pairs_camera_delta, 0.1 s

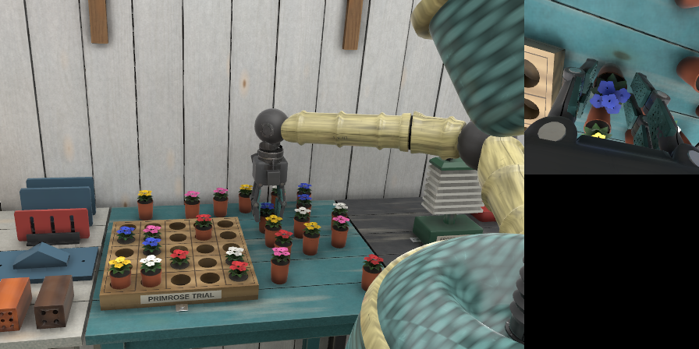R 14 96 1306, -5 93 37, 98 -3 19, 47. Base. Camera 1475, 5 -93 -37

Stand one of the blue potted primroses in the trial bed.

position x=-1 y=+4 z=+1 rotation rx=+0.1 ry=-0.1 rz=+0.1 grip=-4 | base forward=+0 left=+0 turn_left=+0.0
